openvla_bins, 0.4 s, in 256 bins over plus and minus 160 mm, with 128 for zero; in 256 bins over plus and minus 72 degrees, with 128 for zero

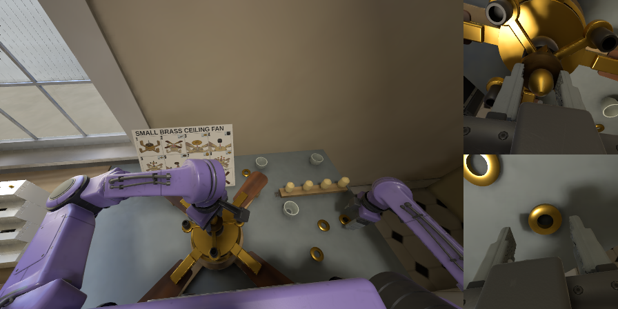R 474 251 617, 0 67 74, 41 -68 61, 67. L -57 187 446, 0 67 75, 58 -61 54, 40. Base. Camera 674, 0 -67 -75

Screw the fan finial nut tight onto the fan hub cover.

128 128 128 128 128 128 182 128 128 128 128 70 64 109 128 128 128
